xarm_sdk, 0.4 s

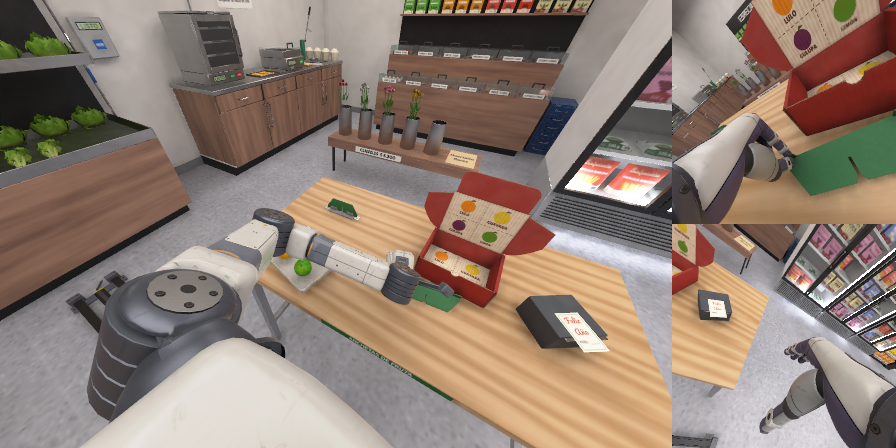R 426 -485 350, 0 0 -100, 100 0 0, 96, tips 15 -12 123, 21 106 124, 4 106 125, -13 107 122, -28 104 102. L 558 188 36, 25 7 -97, -87 -42 -25, 0, tips 15 -39 124, 17 -52 125, 6 -44 68, -10 -40 60, -21 -39 54. Base. Head 43 42. Camera 111 57 630, 54 50 -67, 68 -73 0
right.set_servo_cartesian([425.8, -484.9, 349.7, 180.0, 0.0, 90.0])
right.set_gripper_position(850)
right.move_thumb(15.0, -12.0, 123.1)
right.move_index(21.1, 105.7, 124.2)
right.move_middle(4.0, 106.3, 125.3)
right.move_ring(-12.5, 106.7, 121.6)
right.move_little(-28.1, 104.4, 102.2)
left.set_servo_cartesian([558.3, 188.1, 36.2, -165.3, -2.4, -64.8])
left.set_gripper_position(0)
left.move_thumb(15.0, -39.3, 124.3)
left.move_index(16.5, -51.5, 125.5)
left.move_middle(6.3, -44.0, 68.1)
left.move_ring(-9.6, -39.8, 60.4)
left.move_little(-20.8, -39.1, 54.3)
base.move(0.0, 0.0, 0.0)
head.move(42.9, 42.4)

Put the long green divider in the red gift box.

right.set_servo_cartesian([425.7, -484.6, 349.4, 180.0, -0.1, 89.9])
left.set_servo_cartesian([558.3, 188.0, 75.5, -165.3, -2.3, -64.8])
left.move_thumb(16.1, -51.7, 120.2)
left.move_index(18.5, -39.0, 120.5)
left.move_middle(6.4, -44.0, 63.9)
left.move_ring(-9.6, -40.8, 57.0)
left.move_little(-21.0, -40.1, 52.0)
